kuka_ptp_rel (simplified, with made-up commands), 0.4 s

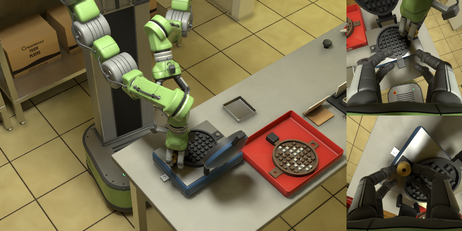R joints -11 22 32 56 124 143 -3, 590 -96 93, 0 0 -100, -75 67 0, 34, tips 18 -25 146, 18 25 146, -18 25 146, -18 -24 146. L joints -44 -28 58 98 121 116 -103, 453 -39 191, 62 -12 -78, -19 -98 0, 46, tips 18 31 147, 18 -31 147, -18 -31 147, -18 32 147. Torso joints 672. Base. Camera 1474 -600 1390, -60 33 -73, 48 88 0

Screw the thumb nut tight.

R: PTP_REL {A1 -0.69, A2 -7.09, A3 10.86, A4 -4.44, A5 1.50, A6 -2.00, A7 -47.25}
R: GRIP(33.5)
L: GRIP(46.2)
